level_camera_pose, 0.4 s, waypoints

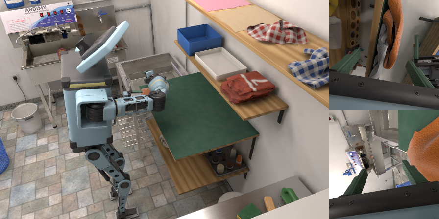R -190 1064 1648, -44 44 78, 23 90 -38, 82. L -241 1173 1556, 93 20 30, 19 -98 7, 108. Base. Camera 2092, -3 64 77, 100 5 0
R452766662456544578523590462082 L440793639593520530519402507108 B500500500

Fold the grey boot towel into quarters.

R462768644466554577522584451072
